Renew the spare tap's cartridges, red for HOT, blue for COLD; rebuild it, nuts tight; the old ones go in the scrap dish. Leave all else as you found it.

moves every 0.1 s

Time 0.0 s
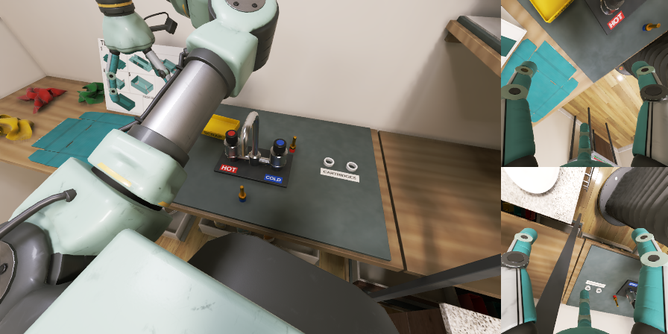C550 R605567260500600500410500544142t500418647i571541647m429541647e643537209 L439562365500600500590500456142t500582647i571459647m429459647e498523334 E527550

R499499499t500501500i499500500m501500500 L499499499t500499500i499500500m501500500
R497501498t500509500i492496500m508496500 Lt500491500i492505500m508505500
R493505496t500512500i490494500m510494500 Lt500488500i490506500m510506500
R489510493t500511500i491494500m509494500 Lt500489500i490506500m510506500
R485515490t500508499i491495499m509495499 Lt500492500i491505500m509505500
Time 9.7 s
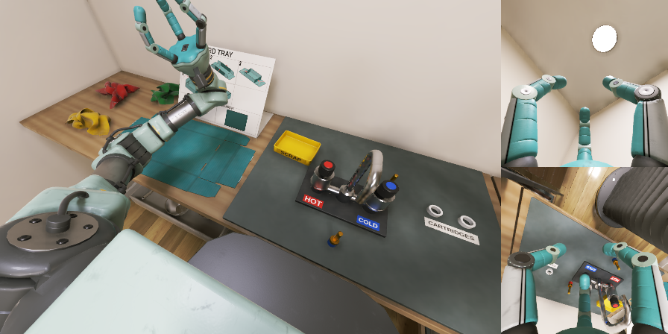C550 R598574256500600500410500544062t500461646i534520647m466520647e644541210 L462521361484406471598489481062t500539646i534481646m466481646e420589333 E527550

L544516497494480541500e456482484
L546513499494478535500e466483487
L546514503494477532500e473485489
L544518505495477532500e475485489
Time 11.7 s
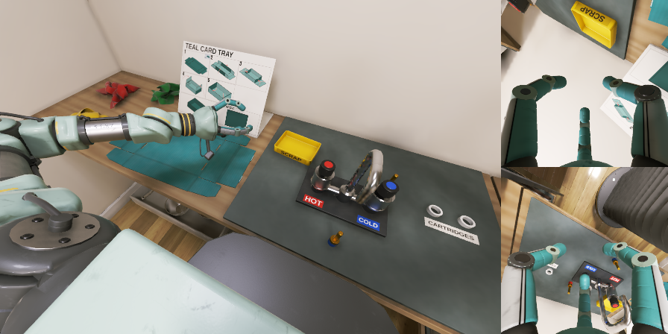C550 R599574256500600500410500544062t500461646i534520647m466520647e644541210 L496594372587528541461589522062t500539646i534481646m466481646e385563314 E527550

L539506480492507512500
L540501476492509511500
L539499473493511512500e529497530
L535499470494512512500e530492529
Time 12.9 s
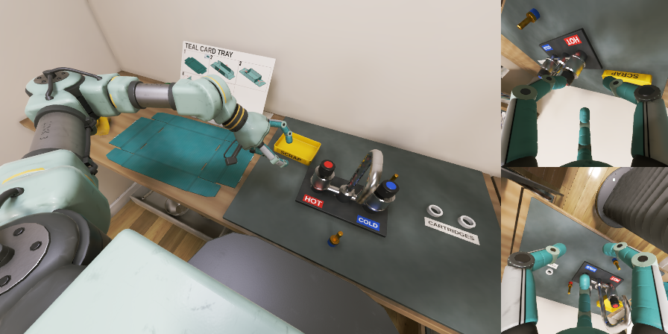C550 R599574256500600500410500544062t500461646i534520647m466520647e644541210 L522596342569572501432564536062t500539646i534481646m466481646e411553338 E527550

L495495474503514517500e523469511
L492496476504514517500
L489496478504514517500
L487494481505513517500e520472506
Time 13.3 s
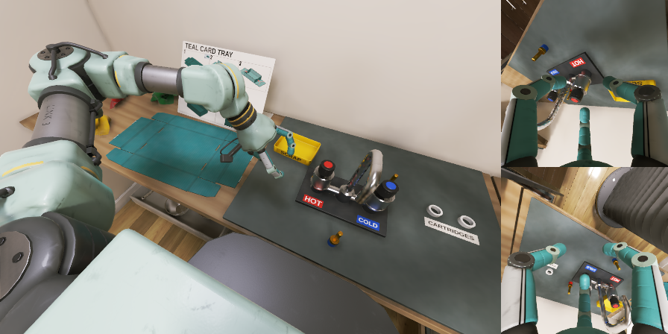C550 R599574256500600500410500544062t500461646i534520647m466520647e644541210 L519596334553585495428548550062t500539646i534481646m466481646e418543341 E527550

L485494483505512516500e519469503
L483494486505511516500e516470502
L482494487504511515500e516472500
L482493489504510515500e515474500
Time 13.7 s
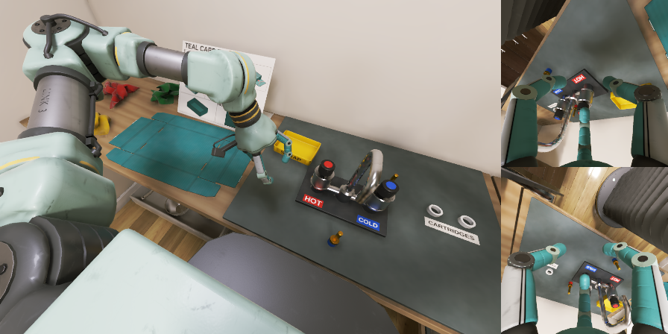C550 R599574256500600500410500544062t500461646i534520647m466520647e644541210 L514594328536593493428532562062t500539646i534481646m466481646e423533342 E527550

L483492491504509514500e514474499
L483492493504508513500e513476498
L483492494504507512500
L484492494504507511500
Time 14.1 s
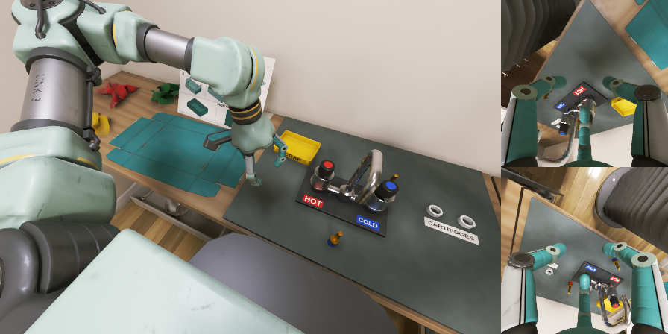C550 R599574256500600500410500544062t500461646i534520647m466520647e644541210 L508592326520598495431518570062t500539646i534481646m466481646e427525341 E527550

L484492495503506510500
L486492496503505510500
L486493497503504509500
L488494497503504508500e509484496
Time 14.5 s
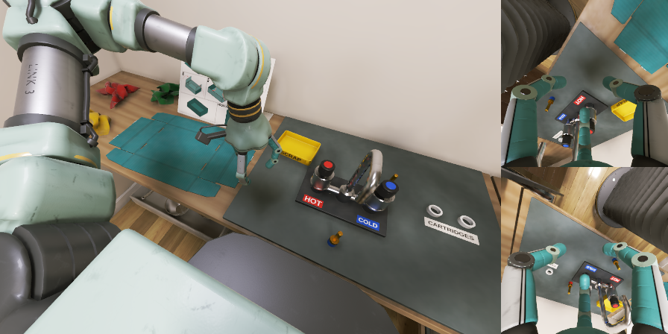C550 R599574256500600500410500544062t500461646i534520647m466520647e644541210 L503590325508600498434507575062t500539646i534481646m466481646e430519340 E527550

L490494497502504506500
L492495498501503505500
L493495498501502504500
L494496499501501503500
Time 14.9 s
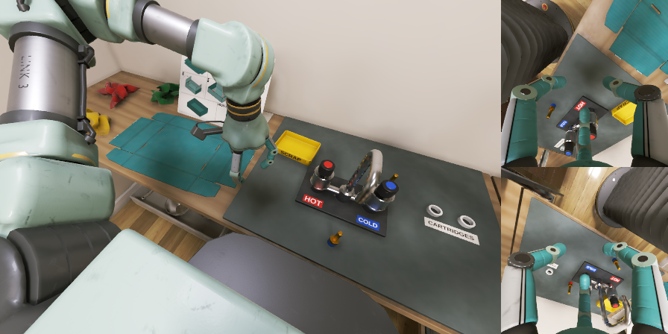C550 R599574256500600500410500544062t500461646i534520647m466520647e644541210 L500589324502600499437502577062t500539646i534481646m466481646e431515339 E527550

hold
hold
hold
E499500
E484500
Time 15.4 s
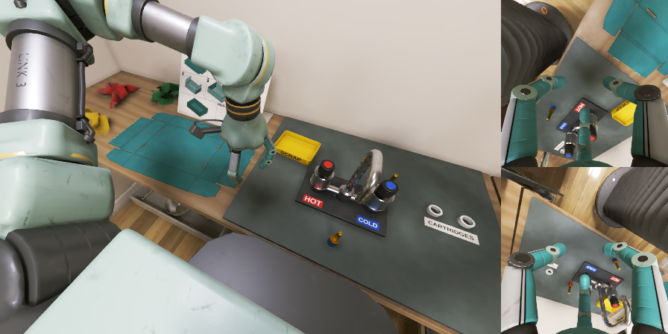C550 R598574256500600500410500544062t500461646i534520647m466520647e644541210 L499588324500600500437500577062t500539646i534481646m466481646e431514338 E526550

E456500
E421501
E392501
E378501
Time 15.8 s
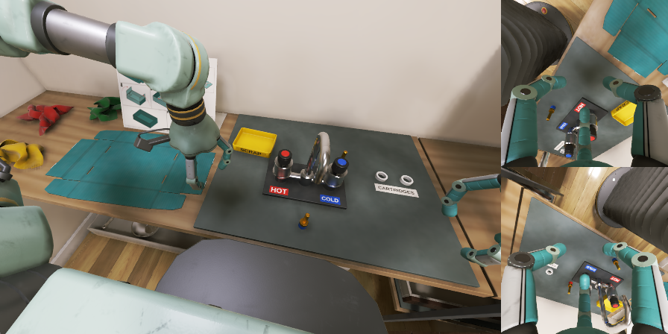C550 R586574285500600500401500514062t500461646i534520647m466520647e643541255 L470588318500600500416500554062t500539646i534481646m466481646e401514310 E508550

L499499499 E383501
E406501
E442501
hold
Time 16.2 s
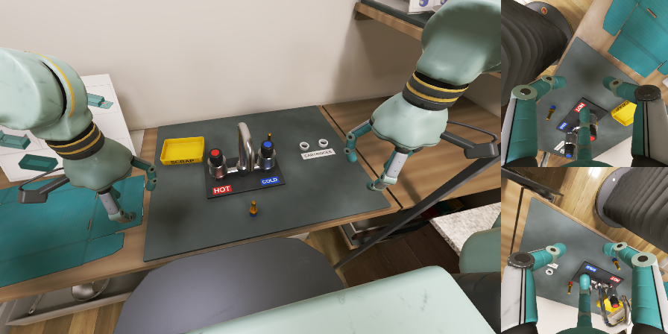C550 R560574312500600500403500476062t500461646i534520647m466520647e624541305 L440588300500600500402500519062t500539646i534481646m466481646e379514268 E487551

hold
hold
hold
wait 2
R499489499 L502499503
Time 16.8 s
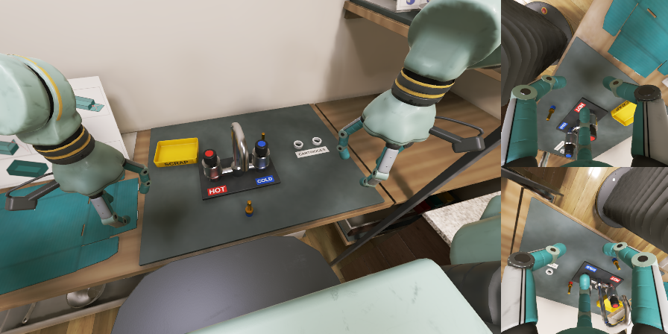C550 R558574313500600500403500474062t500461646i534520647m466520647e623541308 L438588299500600500401500517062t500539646i534481646m466481646e378514265 E486551

R498478500 L506498508500499500500
R492462506 L511498516500497500500
R485452513e479466514 L515498522500496500500
R473453524e470459519 L518498529500494500500
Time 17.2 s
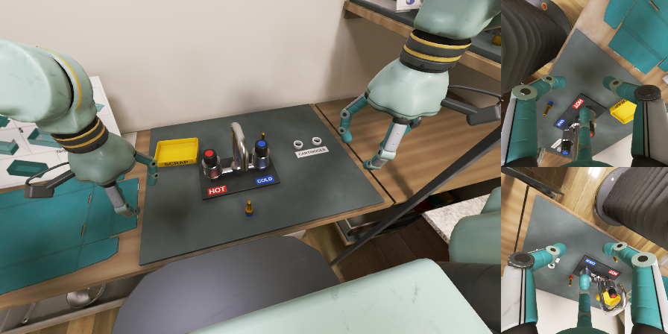C550 R555562316500600500403500474062t500461646i534520647m466520647e619535311 L442588305500600500401500514062t500539646i534481646m466481646e382513270 E486551

R464461533e464459521 L521498534500492500500
R455477540e458469526 L523498537501491500500
R452492544500500500500 L524498538501490500500
R451507546 L524499538501490500500
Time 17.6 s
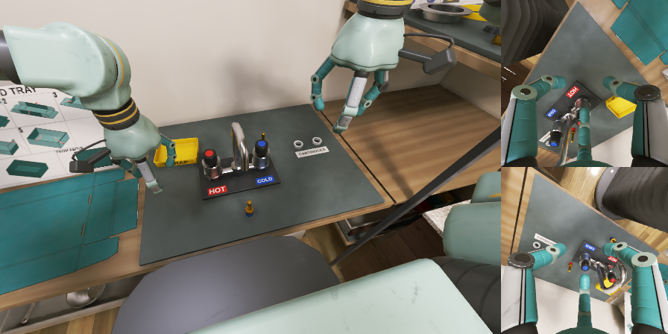C550 R541554329500600500403500475062t500461646i534520647m466520647e606523318 L450587317500600500400500504062t500539646i534481646m466481646e391512279 E486551

R451517545 L525499538500489500500
R453525544 L525500538500489500500
R455531541 L525501538501489500500
R457537539 L524503538501489500500
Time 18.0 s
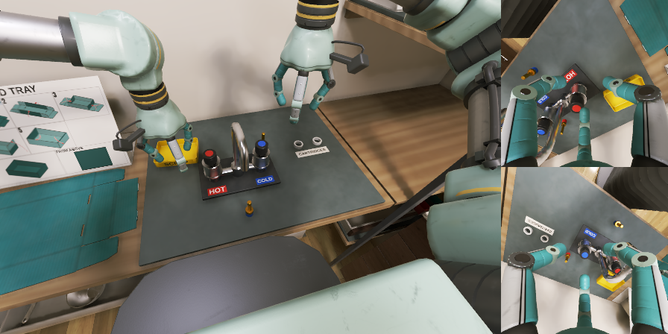C550 R525563344501600499403500474062t500461646i534520647m466520647e591525328 L458588331500600499400499491062t500539646i534481646m466481646e403511288 E486551

R460542537 L524504538501489500500
R463547533 L524506537501490500500
R467552530 L523509535501491500500
R473555524 L520512530501493500500
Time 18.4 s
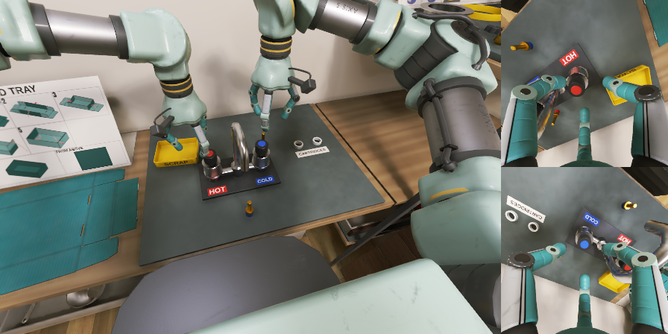C550 R513579356501600499403500474062t500461646i534520647m466520647e579534334 L466590344499600500402499479062t500539646i534481646m466481646e414514296 E486551

R479555518 L516515524501494500500
R486547511 L510514515
R492536505 L505512508501497499500
R496520500 L502507502
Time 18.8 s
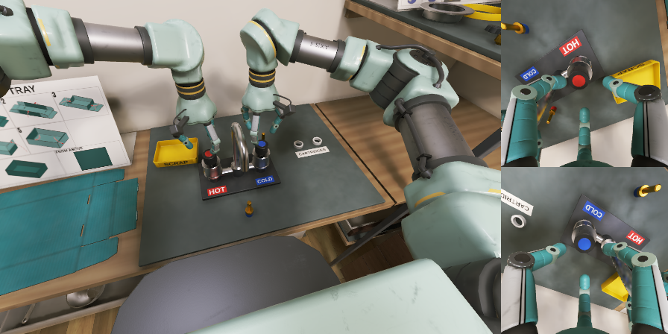C550 R508595360500600500403500474062t500461646i534520647m466520647e574545337 L470595349500600500403500474062t500539646i534481646m466481646e421519300 E486551

hold
L499500498500500500500
hold
R500499499500499500500
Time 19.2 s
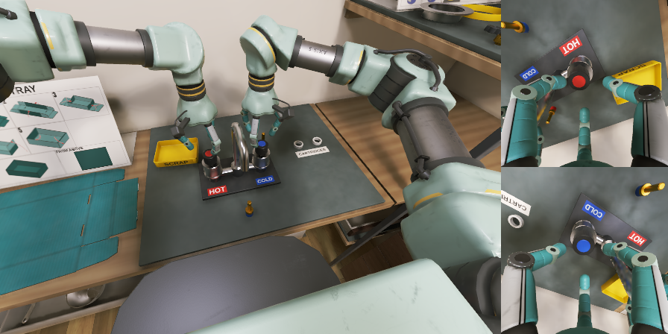C550 R508596360500600500403500474062t500461646i534520647m466520647e574547337 L470596350500600500403500474062t500539646i534481646m466481646e421520301 E486551

hold
hold
hold
Re499497500
Re500486499
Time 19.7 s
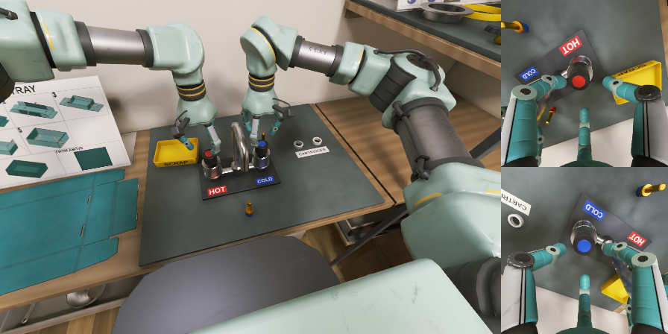C550 R508596360500600500404500473062t500461646i534520647m466520647e574547337 L470596349500600500403500474062t500539646i534481646m466481646e421520301 E486551

Re498479499
Re497471498
Re497470497
Re496468496
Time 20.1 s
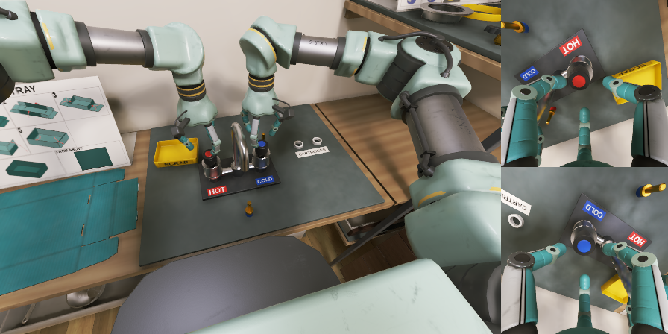C550 R508597360500600500404500473062t500461646i534520647m466520647e574538336 L470596349500600500403500474062t500539646i534481646m466481646e421520301 E486551

Re495468495
Re491468495
Re491469494
hold
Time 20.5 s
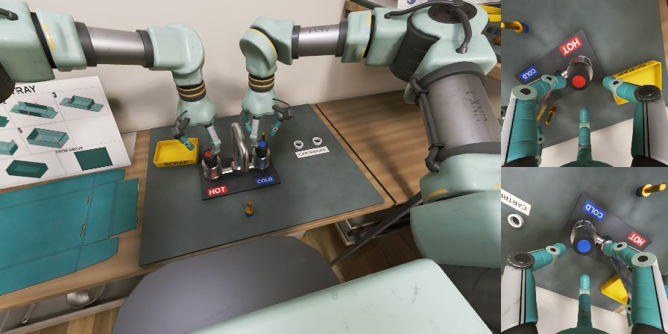C550 R508597360500600500404500473062t500461646i534520647m466520647e573527334 L470596349500600500403500474062t500539646i534481646m466481646e421520301 E486551

hold
Re496497500
L500499499
hold
